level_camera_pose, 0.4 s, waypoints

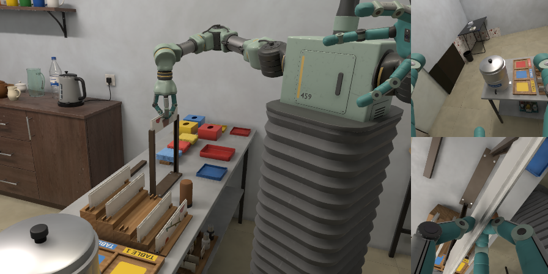R -148 370 1254, 2 100 -1, 94 -2 -35, 3, tips 0 -14 145, 6 5 143, -3 5 144. L 239 38 535, -96 29 -4, -9 -15 98, 142, tips 0 82 147, 71 -41 147, -71 -41 147. Base. Camera 694, 1 34 94, 100 -4 0
R463592564502600499594498465003t500500500i500500500m500500500 L560509384404529496491485598142t500500500i500500500m500500500 B500500500

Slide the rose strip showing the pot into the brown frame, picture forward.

R463599564502600499594498465048t500536471i464478458m537475453
